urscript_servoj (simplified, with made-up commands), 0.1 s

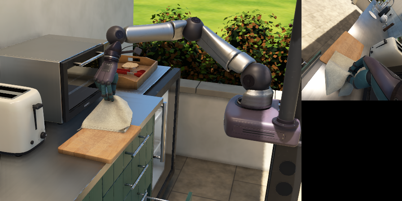R joints 27 66 82 74 -47 70 -45, 586 174 1023, -1 -19 -98, 7 98 -19, 1, tips 16 39 124, 23 55 125, 6 55 124, -10 43 56, -22 42 51. Torso joints 700. Camera 30 1467 1535, 27 -90 -35, -95 -30 3
servoj([0.4711, 1.1600, 1.4246, 1.2907, -0.8280, 1.2171, -0.7771])
rq_move(254)
set_thumb([0.016, 0.039, 0.124])
set_index([0.023, 0.055, 0.125])
set_middle([0.006, 0.055, 0.124])
set_ring([-0.010, 0.043, 0.056])
set_little([-0.022, 0.042, 0.051])
set_torso([0.700])

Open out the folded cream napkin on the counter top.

servoj([0.6174, 1.1999, 1.4561, 1.3374, -0.8222, 1.2323, -0.8781])
rq_move(255)
set_thumb([0.016, 0.048, 0.120])
set_index([0.022, 0.049, 0.123])
set_middle([0.006, 0.051, 0.123])
set_ring([-0.011, 0.043, 0.055])
